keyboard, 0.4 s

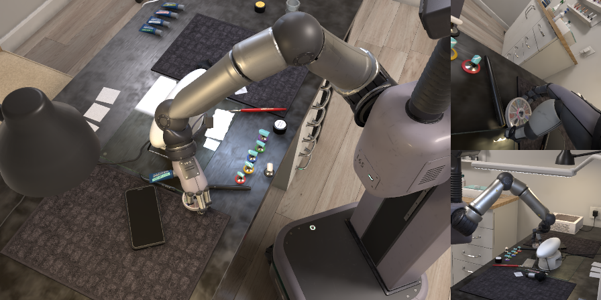R -52 867 502, -4 100 -2, 44 0 -90, 55, tips 13 3 105, 20 69 105, 5 72 105, -8 34 55. Camera 886, 1 81 59, 100 -1 0

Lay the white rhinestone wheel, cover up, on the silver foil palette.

> x19 thumb 0 11 0 index -1 -6 0 middle 0 -4 -1 ring 0 0 -2
